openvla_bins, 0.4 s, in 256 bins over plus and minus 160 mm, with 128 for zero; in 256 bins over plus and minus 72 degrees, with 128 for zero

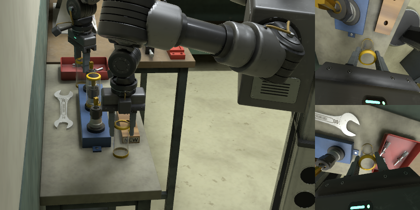R -255 -131 1685, -7 88 48, -59 -42 69, 42. L -96 69 1342, -7 88 48, 98 -2 19, 41. Base. Camera 786, 7 -87 -48

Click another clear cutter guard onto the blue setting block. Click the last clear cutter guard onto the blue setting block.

130 113 118 128 128 128 75 128 111 120 128 128 128 3 128 128 128
